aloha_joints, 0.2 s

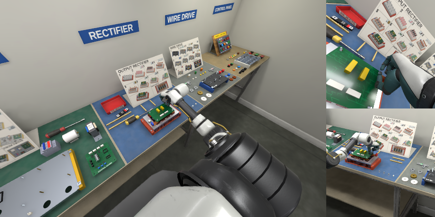R joints 10 37 92 36 -59 1, 508 -443 84, 8 0 -100, 100 0 8, 7, tips 18 31 106, 18 63 108, 7 43 74, -10 40 66, -21 39 59. Torso joints 447. Base. Head -39 48. Camera 52 -55 698, 52 -42 -75, -63 -77 0
[0.170, 0.645, 1.605, 0.629, -1.037, 0.017, 0.07, 0.018, 0.031, 0.106, 0.018, 0.063, 0.108, 0.007, 0.043, 0.074, -0.010, 0.040, 0.066, -0.021, 0.039, 0.059, 0.447, 0.000, 0.000, 0.000, -0.685, 0.838]

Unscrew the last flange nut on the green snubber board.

[0.171, 0.646, 1.603, 0.631, -1.036, 0.017, 0.02, 0.017, 0.036, 0.106, 0.018, 0.058, 0.108, 0.006, 0.043, 0.074, -0.010, 0.040, 0.066, -0.021, 0.039, 0.059, 0.447, 0.000, 0.000, 0.000, -0.685, 0.838]
